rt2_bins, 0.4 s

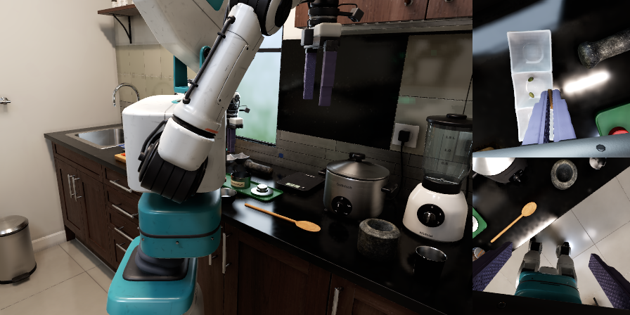R 372 30 432, 0 0 -100, 0 -100 0, 128. L 198 770 94, 0 1 -100, 53 -85 -1, 6. Base. Camera 125 -754 511, 6 96 -29, 100 -6 2

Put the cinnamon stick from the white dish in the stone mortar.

0 128 128 128 128 128 128 0 135 86 135 128 128 128 245 128 128 128
